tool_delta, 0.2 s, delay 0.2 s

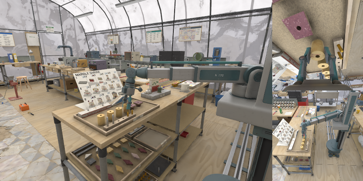R -67 370 930, -17 98 -12, 57 0 -82, 40. Base. Camera 1294, 0 27 96, 100 0 0

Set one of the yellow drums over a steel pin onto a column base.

R535487424500500499490 B500500500
